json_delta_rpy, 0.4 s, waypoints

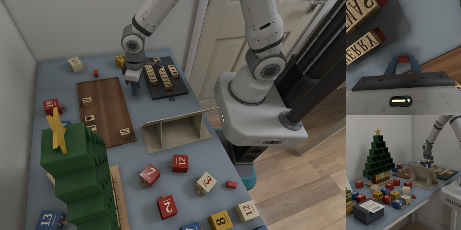R 526 2 25, 0 0 -100, 15 99 0, 35. Base. Camera 463 564 601, -11 -60 -79, -99 4 11

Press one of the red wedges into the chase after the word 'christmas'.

{"arm": {"position": {"x": 0.0, "y": 0.0, "z": 0.8}, "grip": 0.00}}
